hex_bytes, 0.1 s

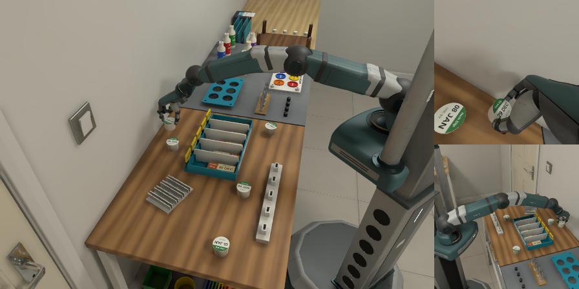R -202 793 1071, -5 99 -11, -92 0 40, 27, tips 15 16 124, 15 73 125, 6 44 65. Base. Camera 866, -1 65 76, 100 1 0

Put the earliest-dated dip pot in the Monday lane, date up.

8537A771E7E67FE7C4DEB80080080080080080080080D7ED800800800
